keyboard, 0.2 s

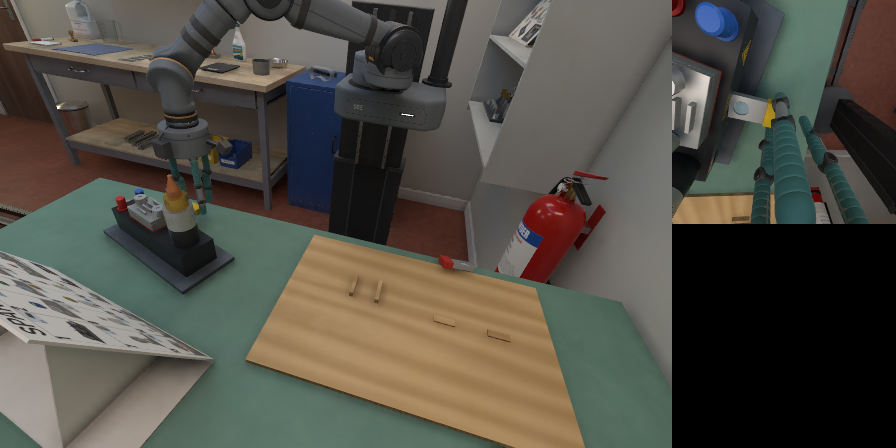R -307 454 664, 0 100 0, -54 0 84, 47. Base. Camera 507, 5 60 80, 100 -8 0

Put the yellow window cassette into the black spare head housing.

> a3 r1 x6
